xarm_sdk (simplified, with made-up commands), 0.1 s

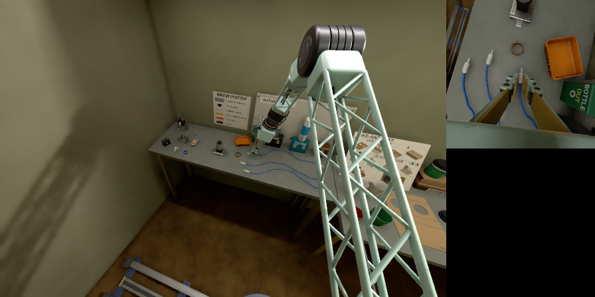R 884 304 788, -3 28 -96, 99 11 0, 13. Base. Camera 58 237 1588, 68 23 -69, 32 -95 0
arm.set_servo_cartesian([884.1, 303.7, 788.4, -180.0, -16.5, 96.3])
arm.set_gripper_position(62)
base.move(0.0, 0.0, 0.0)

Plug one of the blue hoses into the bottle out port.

arm.set_servo_cartesian([884.1, 303.7, 799.4, -180.0, -16.5, 92.3])
arm.set_gripper_position(0)
base.move(0.0, 0.1, 0.0)
